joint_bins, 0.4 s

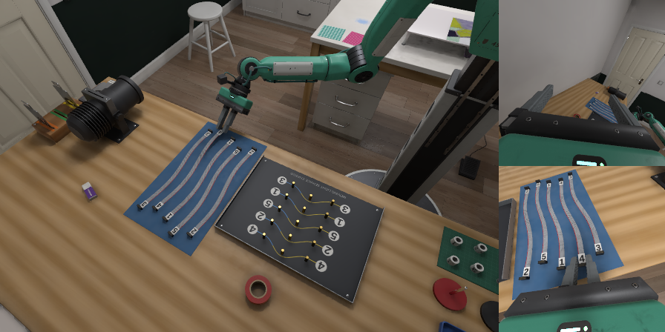R joints -12 13 51 94 -129 64 -50, 398 -647 29, 72 -5 -70, -7 -100 0, 16. L joints 43 41 -32 115 -102 39 -4, 630 99 493, 53 -84 -9, -83 -54 12, 110. Torso joints 827. Camera 876 -192 710, -47 -34 -81, -57 82 -2

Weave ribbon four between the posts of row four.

129 138 131 150 127 152 147 1 128 128 128 128 128 128 128 255 128
